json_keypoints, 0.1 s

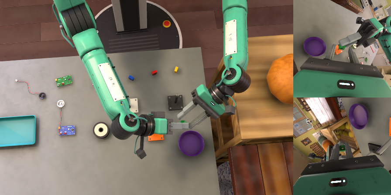R 679 119 992, 1 87 -48, -29 -46 -84, 19. L 663 134 995, 43 -77 -48, -55 -64 54, 43. Camera 894 -16 2095, -28 3 -96, 12 99 -1
{"right": {"points": [677.4, 13.7, 1050.4, 684.6, 127.7, 1008.8, 673.0, 109.6, 975.8]}, "left": {"points": [611.4, 226.4, 1052.7, 645.2, 114.1, 1012.1, 679.9, 154.7, 978.1]}}

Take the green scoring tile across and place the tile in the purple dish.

{"right": {"points": [677.3, 13.7, 1050.6, 681.7, 123.2, 1000.8, 675.8, 114.0, 984.1]}, "left": {"points": [611.4, 226.4, 1052.8, 656.2, 127.0, 1001.3, 669.0, 141.9, 988.8]}}
